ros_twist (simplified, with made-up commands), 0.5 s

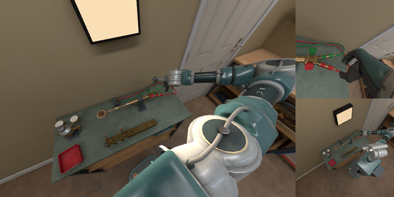R 420 -425 208, 0 -1 -100, 78 -62 1, 30, tips 14 25 124, 23 70 125, 6 70 125, -10 42 60, -22 40 55. Base. Head -35 55. Camera 111 -48 751, 47 -33 -82, -57 -82 0

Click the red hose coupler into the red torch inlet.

twist: {linear: {x: 0.001, y: -0.001, z: 0.006}, angular: {x: 0.00, y: 0.00, z: 0.00}}
gripper: {position: 0.032}
thumb: {thumb_x: 0.000, thumb_y: 0.000, thumb_z: 0.000}
index: {index_x: 0.000, index_y: 0.000, index_z: 0.000}
middle: {middle_x: 0.002, middle_y: 0.000, middle_z: 0.000}
ring: {ring_x: 0.000, ring_y: 0.001, ring_z: 0.001}
little: {little_x: 0.001, little_y: -0.003, little_z: 0.010}
cmd_vel: {linear: {x: 0.000, y: 0.000}, angular: {z: 0.000}}
head: {pan: 0.00, tilt: 0.00}
